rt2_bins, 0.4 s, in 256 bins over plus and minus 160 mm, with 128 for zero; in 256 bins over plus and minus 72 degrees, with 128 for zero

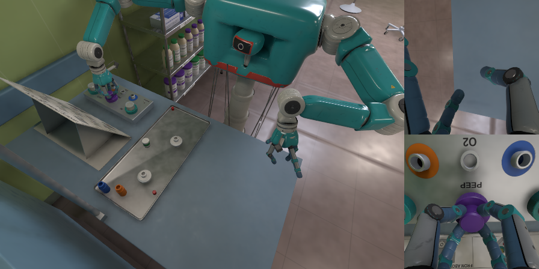R 419 -539 937, 0 1 -100, 76 65 1, 25, tips 0 -18 122, 19 0 122, 0 20 122, -19 0 122. L 418 272 993, 27 28 -92, 66 -75 -4, 36, tips 0 25 124, 96 0 108, 0 -24 123, -96 0 108. Base. Camera 847 161 1578, -54 -25 -81, -46 88 3

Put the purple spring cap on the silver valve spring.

0 128 127 124 128 128 128 235 128 128 128 128 128 128 128 128 128 128 128 128 128 128 128 128 128 128 182 128 128 128 128 128 128 128 128 128 128 128 128 128 128 128
